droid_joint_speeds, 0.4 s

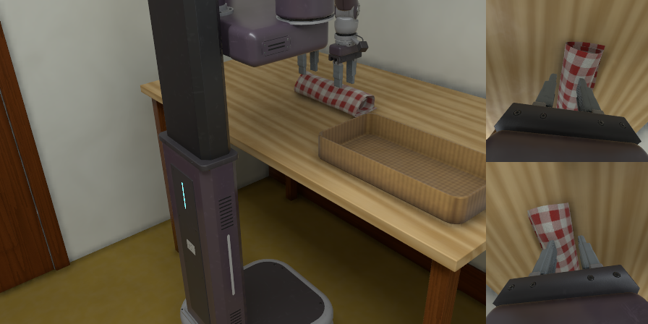R joints -33 48 53 52 0 27 -57, 417 40 102, 0 0 -100, -100 0 0, 43. L joints 3 48 38 87 3 7 -96, 411 208 104, 0 -1 -100, 100 0 0, 40. Torso joints 905. Base. Camera -684 -1067 665, 47 74 -48, 83 -56 -6

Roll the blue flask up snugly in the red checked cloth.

[-0.04, 0.13, 0.04, -0.03, 0.00, -0.14, 0.04, 0.57, 0.02, 0.13, 0.10, -0.09, 0.10, -0.13, -0.12, 0.57, 0.000, 0.000, 0.000, 0.000]
